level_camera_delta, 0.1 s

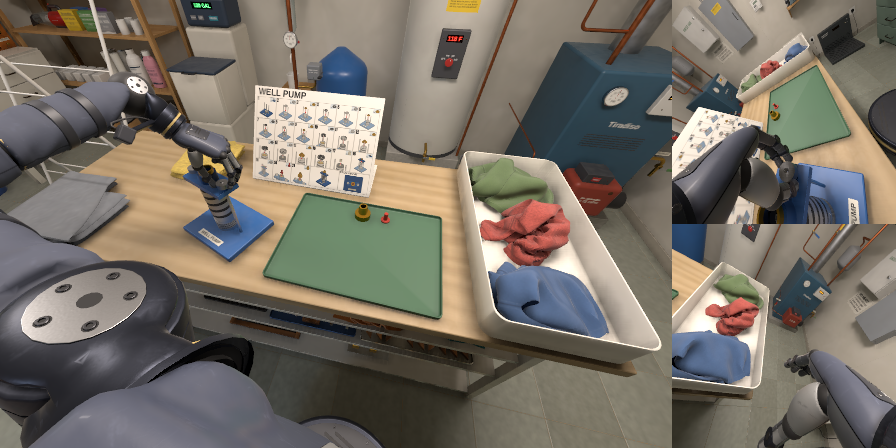R 536 312 107, 0 100 0, 59 0 81, 96, tips 15 -12 123, 21 106 124, 4 106 125, -13 107 122, -28 104 102. L -269 388 496, 0 100 0, -100 0 -6, 23, tips 17 -27 124, 24 -65 125, 6 -65 125, -10 -43 56, -22 -42 51. Base. Head 36 47. Camera 586, 0 73 68, 100 0 0

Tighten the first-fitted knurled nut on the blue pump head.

R500500500 L499500500500465501506t500503500i500495500m500496500r500500501l500500500 B500500500 E500500
